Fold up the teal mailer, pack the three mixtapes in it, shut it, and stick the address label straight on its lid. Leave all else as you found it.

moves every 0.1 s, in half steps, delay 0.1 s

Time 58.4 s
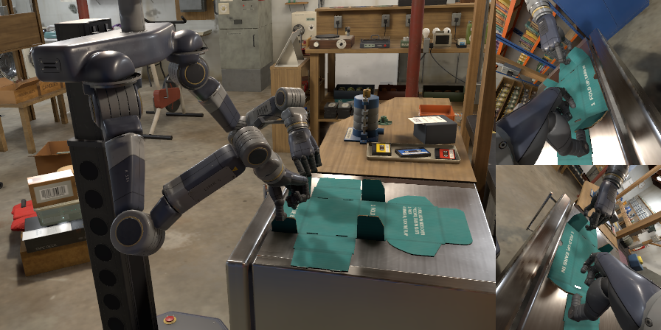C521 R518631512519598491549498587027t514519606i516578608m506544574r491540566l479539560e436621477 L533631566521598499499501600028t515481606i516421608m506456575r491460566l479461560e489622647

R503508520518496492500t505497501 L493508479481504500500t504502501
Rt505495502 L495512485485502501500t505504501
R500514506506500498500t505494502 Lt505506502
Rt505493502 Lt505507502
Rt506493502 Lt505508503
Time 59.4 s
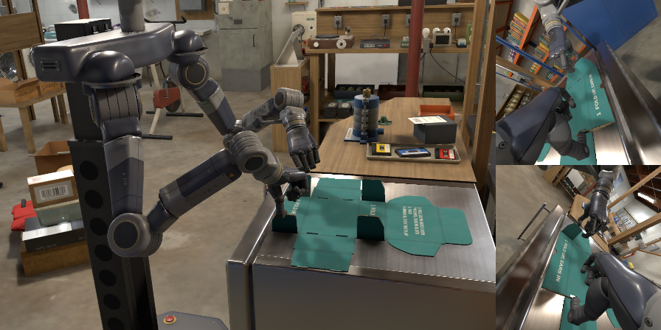C521 R519629515525597501546487588033t514513608i516578608m506544574r491540566l479539560e434624479 L532629563522597487502513599034t514487608i516421608m506456575r491460566l479461560e486624646

Rt508499501
Lt508499500
R501520508t505504499i500496499 L494520489494500502500t505494499i500504500
R500520513513498495500t504513499i501489500 L492520484486502503500t503485499i501511500
R502522518522496490500t502508499i501494499m500500499l500500499 L490522478477506501500t502491499i501506498m500500499r499500499l500500499
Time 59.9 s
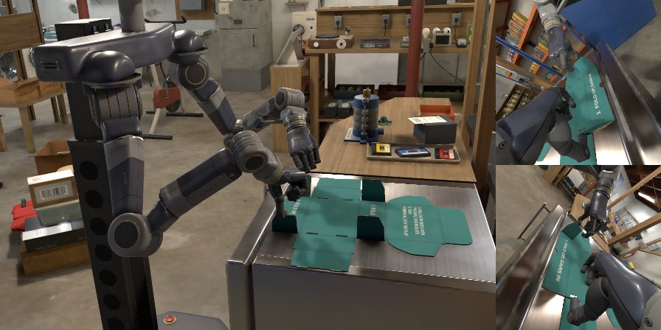C521 R519629515525597501546487588032t514514608i516578608m506544574r491540566l479539560e435623479 L532629563522597487502513599034t514488608i516422608m506456575r491460566l479461560e486624646

R505526521522496490500t503515496i502487495m500500497r499500497l500500498 L492528475477504501500t503485497i502513495m500500497r500500497l500500497
R507528521518496492500t504517494i503482490l501500497 L493532475480504503500t505482494i504519491
R505524521516496490500t504517494i504481491m500500497r500500497 L496528476481504500500t504484494i504519491m500500497r500500497
R500510523515498488500i502487496m500500497r500500497l501501497 L491510480480502498500t502485494i502514495m500500497r500500497l501499498
R497510522516498490500t499487505i497512508m500500502r500500502l500500502 L486510484480504498500t499512505i497487508m500500503r500500502l500500502
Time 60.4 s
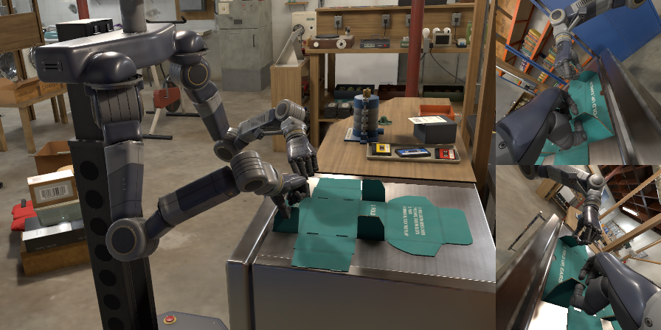C521 R521633521532593518541470586000t518538601i520555599m506544571r490540563l479539557e430629487 L530633556520593469506530595000t518462601i520444600m506456572r490460563l479461557e476630643

R499514522514496493500t499485506i497514508m500500504r500500502l500500502 L488514483483504500500t499515506m500500502r500500502l500500502
R503518520509498495500t499485506m500499504r500499503l500499503 L493518481489502499500t500515506i498487506
R504520518t500491503m500500502r500500502l500500502 L496522482t500509503m500500501r500500502l500500502
R503520516 L495520485t501506502
R500518513t500496501 L494518489t500504501
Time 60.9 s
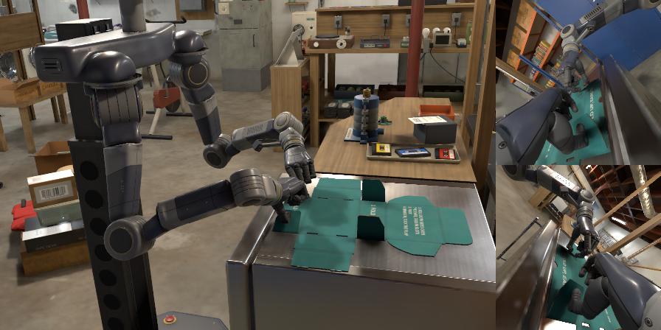C521 R522637527537589527537459583015t517526606i517567608m506543574r490540565l479539559e426632495 L528637551519589458508541591015t517474606i518433608m506456573r490460564l479461559e468633639

R499516509t500498501 L496516493m500500501
R500512506 L497512497
Rt501501500 L497508499t500499500
Rt501502500
R501506502 Lt502498500
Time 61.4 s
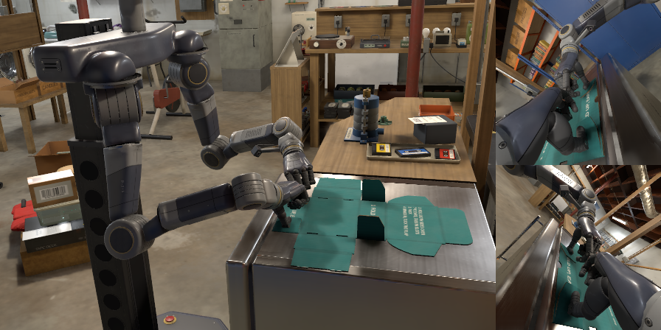C521 R522640529537589527537459583018t517523607i517568608m506543574r490540566l479539560e426633497 L527640549520589458508541591018t516477607i518432608m506456574r490460566l479461560e467634638

Rt501502499
R499498498t500497500i499505500 L500500500500500500500t501504501i499495500
R497472486495500504500t497489502i498511500e510488467 L504474511506498500500t499511503i498489501
R494444470487502506500t497488502e522476442 L510446528513496502500t498513503e555478532
R492442452482504510500t497489501 L518442547520496502500t498511501
R495456436481506513500t501498499i500502500 L527456559523496500500t500502499
